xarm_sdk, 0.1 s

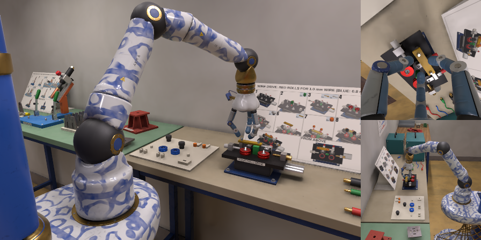R 528 -196 112, 12 -1 -99, 49 -87 7, 32, tips 0 -24 146, 21 12 146, -21 12 146. Base. Camera -300 -450 389, 82 52 -26, 53 -85 -2
arm.set_servo_cartesian([527.8, -195.8, 112.4, 176.2, -5.5, 30.0])
arm.set_gripper_position(194)
arm.move_thumb(0.0, -24.4, 146.1)
arm.move_index(21.0, 12.2, 146.1)
arm.move_middle(-20.8, 12.0, 146.1)
base.move(0.0, 0.0, 0.0)

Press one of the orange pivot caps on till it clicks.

arm.set_servo_cartesian([538.1, -143.0, 121.6, 169.0, -12.6, 30.1])
arm.set_gripper_position(171)
arm.move_thumb(0.0, -22.4, 145.1)
arm.move_index(18.0, 10.2, 145.1)
arm.move_middle(-17.8, 10.0, 145.1)
